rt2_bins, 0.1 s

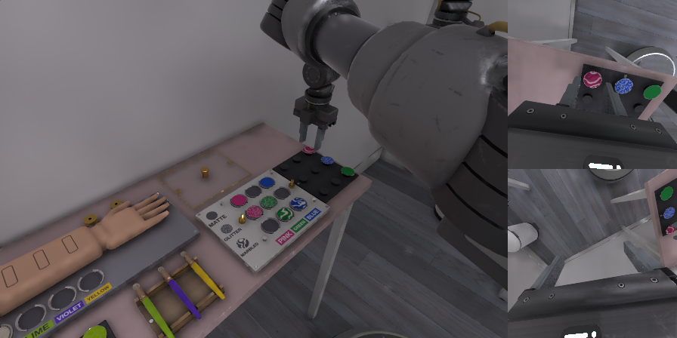R 506 -279 229, 0 0 -100, 0 100 0, 110. L 580 19 47, 0 0 -100, -96 -29 0, 43. Base. Camera 20 497 521, 69 -37 -63, -45 -89 2

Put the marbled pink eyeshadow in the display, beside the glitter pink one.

0 128 128 128 128 128 128 0 127 128 124 128 128 128 156 128 128 128
